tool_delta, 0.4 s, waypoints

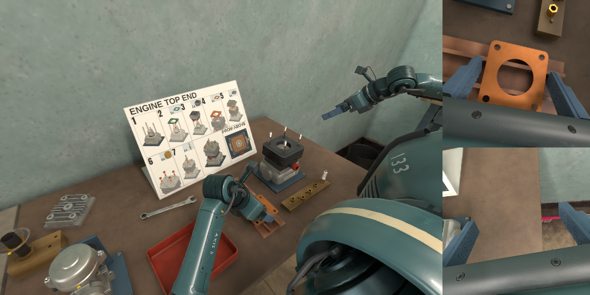R 408 341 693, -49 71 51, 73 1 68, 107. L 101 496 389, 54 77 36, 55 0 -83, 87. Base. Camera 525, -1 58 81, 100 2 0

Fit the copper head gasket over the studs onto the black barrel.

L501500499500500500491
